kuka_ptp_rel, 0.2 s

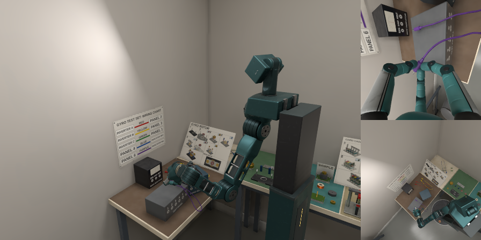R joints -79 27 107 -85 -103 -118, 350 357 198, 64 -2 -77, -69 42 -58, 7, tips 0 -17 152, 7 4 149, -8 4 149. Torso joints 632. Base. Camera -456 961 867, 72 -62 -31, -67 -75 -4

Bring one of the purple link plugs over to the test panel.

PTP_REL {A1 3.86, A2 -0.38, A3 0.08, A4 7.58, A5 -2.01, A6 7.78}
GRIP(0.0)
